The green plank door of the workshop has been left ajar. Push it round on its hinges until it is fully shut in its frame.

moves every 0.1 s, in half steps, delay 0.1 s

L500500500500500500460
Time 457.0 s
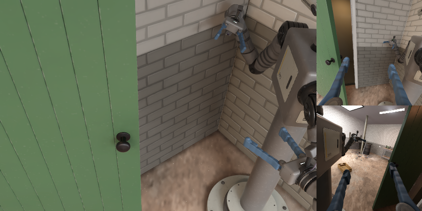C544 R588695553478507403409464518124e646759600 L587681406459512590591510540124e652745368

L492502501500500500460
L479502503500500500460
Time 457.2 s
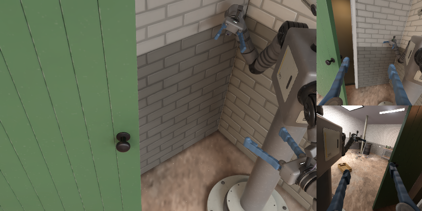C544 R588695553478507403409464518124e646759600 L587681406459512590591510540122e652745368

L455506506500498500460
L424510512498498500460
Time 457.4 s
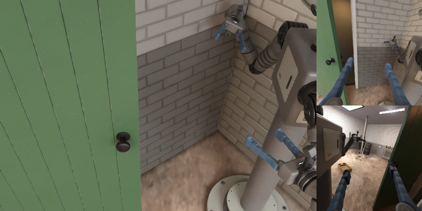C544 R588695553478507403409464518124e646759600 L586682406459512590591510540087e652745368

L395516517498496498460
L370518522496494498460
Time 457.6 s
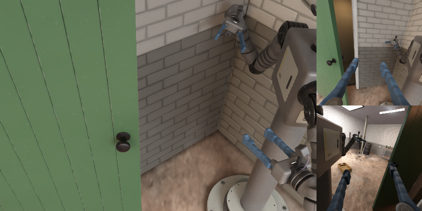C544 R588695553478507403409464518124e646759600 L580682407458512590591510540058e650744367

L356520524496494498460
L348522525494492497469
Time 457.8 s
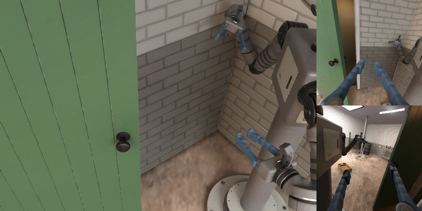C544 R588695553478507403409464518124e646759600 L570684408458513590591510541025e646743365

L346522525494492497500e424466478
L344522524494492497500
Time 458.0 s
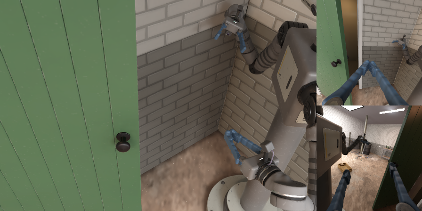C544 R588695553478507403409464518124e646759600 L555686411457515589590510542000e638738362

L343522526494490497500
L343522526494490497500
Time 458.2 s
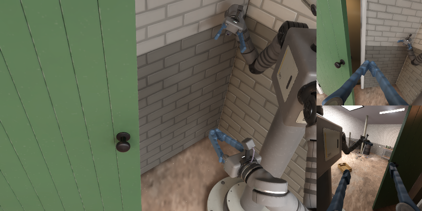C544 R588695553478507403409464518124e646759600 L543687413455517588590510543000e632735360

L345520527492490497500e408456494
L345520527492490497500e401456501
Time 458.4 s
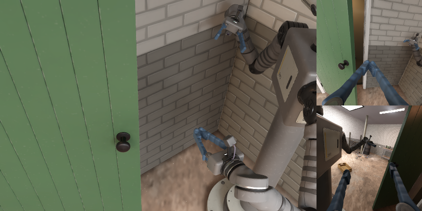C544 R588695553478507403409464518124e646759600 L531689415454519587589510545000e625731359

L345520529493490495500e394456511
L345518531493490495500e391458520
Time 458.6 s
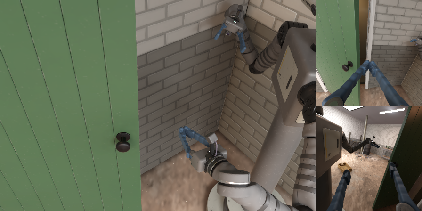C544 R588695553478507403409464518124e646759600 L520691417453521585588509546000e617728360

L344518535491490495500e387460532
L346516539491490495500e384462544
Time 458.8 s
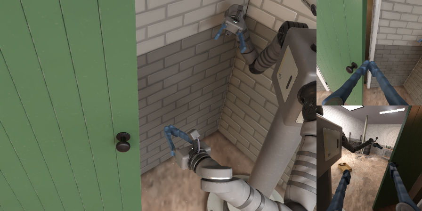C544 R588695553478507403409464518124e646759600 L508692419451524584587509548000e608725362

L347516545491490495500e382462553
L350516551491488495500e385462564
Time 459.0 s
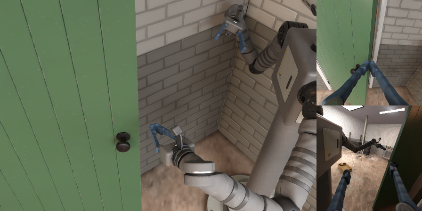C544 R588695553478507403409464518124e646759600 L499693422450526583587509549000e603723364

L363514559489488495500e393464567
L381512565489490495500
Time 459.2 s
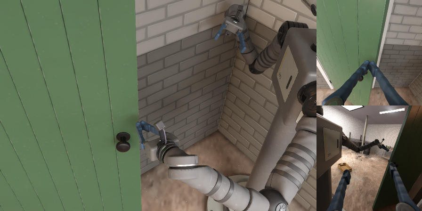C544 R588695553478507403409464518124e646759600 L485695427448529581585508551000e590719371

L407506565491492495500
L434504560493492495500
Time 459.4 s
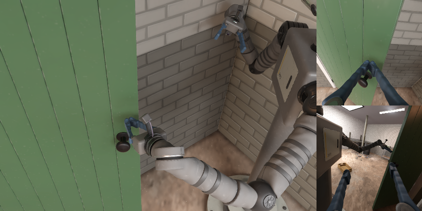C544 R588695553478507403409464518124e646759600 L478695430448532579585509553000e586718373

L459502555
L478500550
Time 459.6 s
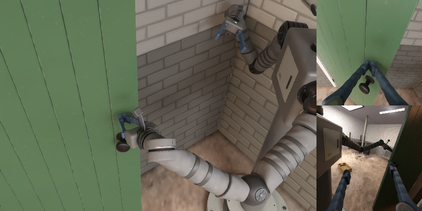C544 R588695553478507403409464518124e646759600 L473696435447534578584508554000e581715377

L488500549498496500500
L493500554
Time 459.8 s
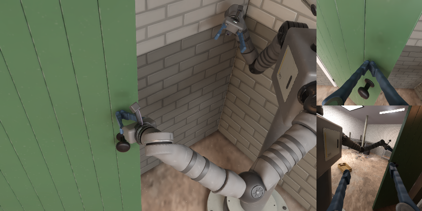C544 R588695553478507403409464518124e646759600 L471696439446535577583508555000e578715380

L493500570500496502500
L491500584500494502500
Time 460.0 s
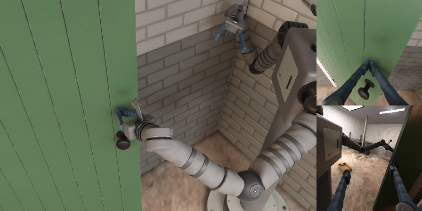C544 R588695553478507403409464518124e646759600 L471696443445535576583509555000e578715381

L487500599500492502500e478520550
L483500615500492502500e470520563
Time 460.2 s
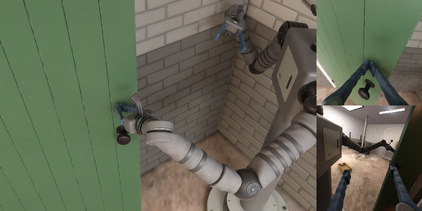C544 R588695553478507403409464518124e646759600 L470696451443535575581509557000e576717385

L478500628499492504500
L473498636499492504500
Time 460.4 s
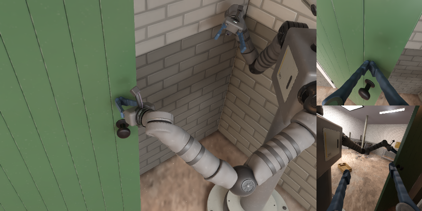C544 R588695553478507403409464518124e646759600 L469696457442535574580510559000e575718387

L468498639499492504500
L464498639499492504500
